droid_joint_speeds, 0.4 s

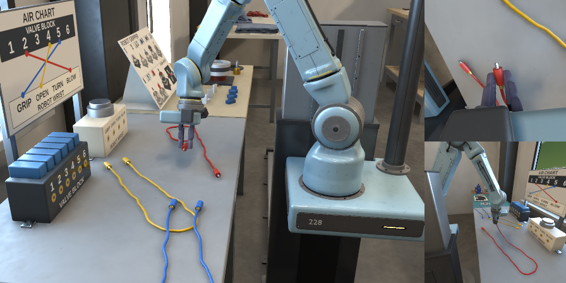R joints 104 24 2 127 19 42 -136, 35 -381 80, 31 -2 -95, -5 -100 0, 13. Torso joints 480. Camera 1095 -186 524, -92 -11 -38, -12 99 0

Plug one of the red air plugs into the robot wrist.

[0.03, 0.09, -0.20, -0.28, 0.10, 0.09, 0.39, 1.00, 0.000]
